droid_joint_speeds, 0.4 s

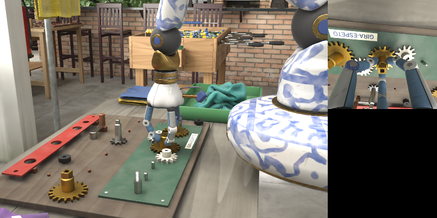R joints -3 34 -8 132 15 15 -85, 393 -26 56, 0 0 -100, 41 91 0, 21, tips 0 -19 146, 16 9 146, -16 9 146. Torso joints 569. Base. Camera 170 784 397, 26 -92 -30, -96 -27 0

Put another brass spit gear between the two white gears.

[0.00, 0.00, 0.00, 0.00, 0.00, 0.00, 0.00, 0.73, 0.000, -0.021, 0.001, 0.023, 0.013, 0.002, -0.024, 0.013, 0.001, 0.000, 0.000, 0.000, 0.000]
